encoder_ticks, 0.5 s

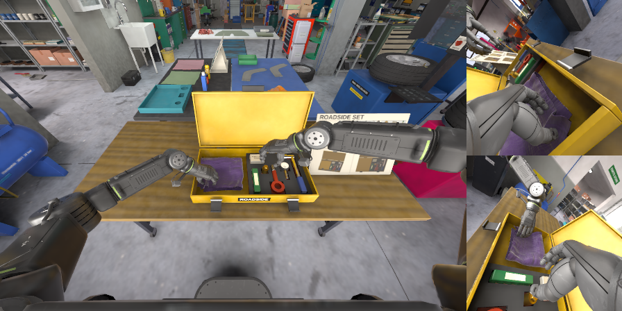R joints 101 53 -118 107 105 -29 -19, 510 -136 972, 4 8 -100, 47 88 9, 36, tips 13 15 104, 18 64 106, 4 64 105, -10 64 102, -23 66 91. L joints 49 40 -67 87 86 -55 -60, 510 111 829, 13 0 -99, 0 100 0, 35, tips 13 -16 105, 18 -63 105, 3 -63 105, -11 -63 102, -23 -64 92. Torso joints 753. Base. Head 0 48. Camera 133 0 1422, 67 0 -74, 0 -100 0
3199,2652,710,3266,3239,1717,1829,36,13,15,104,18,64,106,4,64,105,-10,64,102,-23,66,91,2602,2500,1290,3042,3028,1424,1371,35,13,-16,105,18,-63,105,3,-63,105,-11,-63,102,-23,-64,92,753,0,0,2048,2047,2589

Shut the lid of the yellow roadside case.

3198,2651,709,3265,3239,1718,1829,36,13,15,104,18,64,105,3,63,105,-10,64,102,-23,66,92,2627,2514,1280,3070,3036,1415,1397,34,13,-16,105,18,-64,105,3,-63,105,-11,-63,102,-23,-64,92,753,0,0,2048,2047,2589
